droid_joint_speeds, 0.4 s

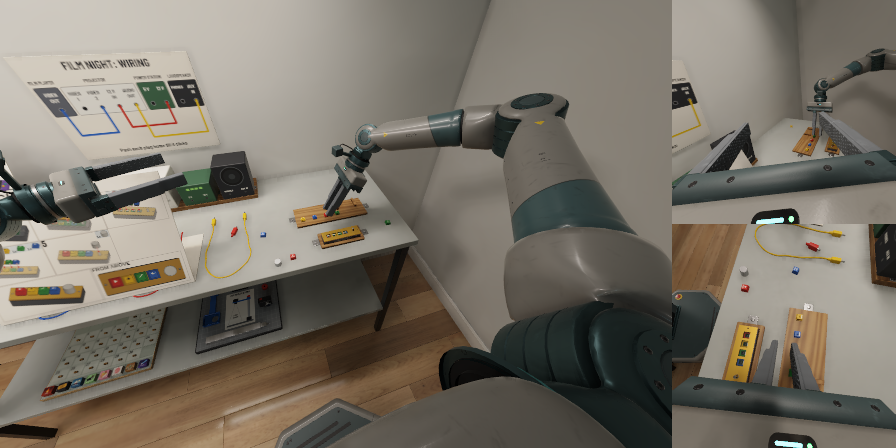R joints 104 51 -119 90 -54 54 -60, 660 -271 61, 6 50 -87, 99 -14 -1, 23. L joints 48 37 -26 105 -78 51 -30, 681 100 298, 35 -93 -7, -93 -36 3, 128. Torso joints 619. Camera 130 -37 548, 65 -32 -69, -44 -90 0

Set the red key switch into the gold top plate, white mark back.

[-0.15, -0.07, 0.04, -0.14, 0.01, -0.04, -0.10, 0.82, 0.00, 0.00, 0.00, 0.00, 0.00, 0.00, 0.00, 0.00, 0.000]
